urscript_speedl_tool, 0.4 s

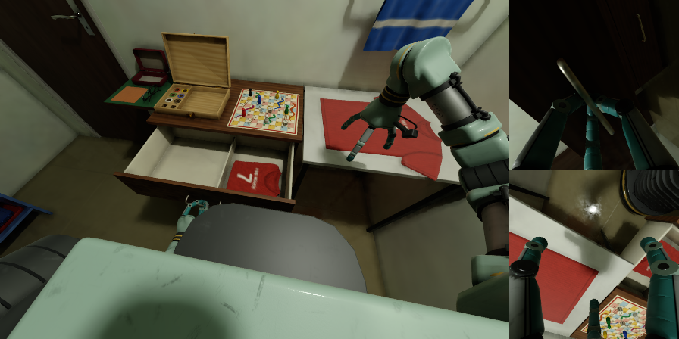R 343 403 386, 0 100 0, -98 0 17, 142, tips 0 -82 147, 71 41 147, -71 41 147. L -211 646 275, 16 35 92, -6 94 -34, 0, tips 0 2 146, 5 -7 147, -5 -6 146. Base. Head 10 55. Camera 709, 0 82 57, 100 0 0

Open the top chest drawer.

speedl(in_tool([0.002, 0.000, -0.001, 0.00, 0.00, 0.00]), a=5) # right
rq_move(0) # right
set_thumb([0.000, 0.000, 0.000]) # right
set_index([0.000, 0.000, 0.000]) # right
set_middle([0.000, 0.000, 0.000]) # right
speedl(in_tool([-0.001, -0.007, 0.012, 0.00, 0.00, 0.00]), a=5) # left
rq_move(163) # left
set_thumb([0.000, 0.000, 0.000]) # left
set_index([0.000, 0.000, 0.000]) # left
set_middle([0.000, 0.000, 0.000]) # left
set_base([-0.001, 0.000, 0.002])
set_head([0.00, 0.00])
